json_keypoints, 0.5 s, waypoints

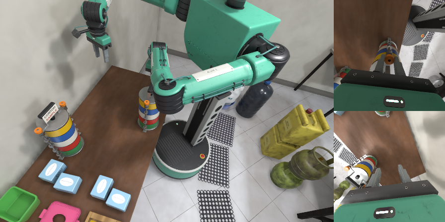R 538 -285 1215, 1 1 -100, 35 -94 0, 50. L 294 -157 1068, 0 0 -100, -64 77 0, 27. Base. Camera 730 461 1747, -43 -46 -78, -83 55 13
{"right": {"points": [536.6, -285.4, 1335.2, 525.1, -251.6, 1215.3, 550.0, -317.5, 1215.0]}, "left": {"points": [293.8, -157.6, 1188.2, 278.8, -139.4, 1068.2, 308.8, -175.4, 1068.2]}, "base": [0.0, 0.0, 0.000]}

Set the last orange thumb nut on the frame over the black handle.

{"right": {"points": [536.1, -284.8, 1334.9, 524.6, -251.1, 1215.1, 549.5, -316.9, 1214.8]}, "left": {"points": [293.7, -157.6, 1178.2, 286.2, -139.1, 1058.2, 301.4, -175.6, 1058.2]}, "base": [-0.6, 0.4, 0.000]}
